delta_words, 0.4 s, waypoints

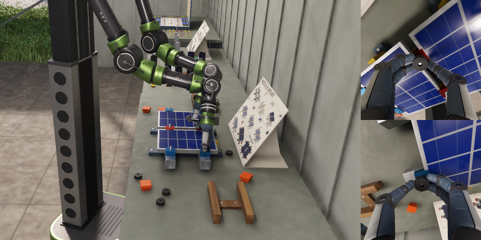R 135 744 1407, 1 100 1, 15 -1 99, 22, tips 0 -19 144, 12 20 146, -12 19 146. L 125 744 1621, 1 100 1, -62 1 -79, 21, tips 0 19 145, 12 -20 146, -12 -18 146. Base. Camera 845, 2 41 91, 100 -5 0

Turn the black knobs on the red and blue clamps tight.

R left 1 up 1 away 1 cw 60 tipright 1 close 15t500520491i500482494m500486495 L up 1 away 1 cw 60 tipleft 1 close 15t500481491i500515494m500517493 B500500500
